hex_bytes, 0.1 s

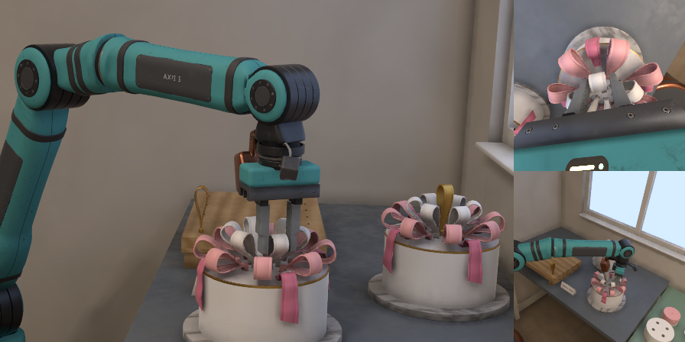R 40 359 1225, 0 100 0, -94 0 -35, 33. Base. Camera 521, 1 20 98, 100 -3 0

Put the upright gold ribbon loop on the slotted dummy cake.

7E880175A8177FA81DB24800800800
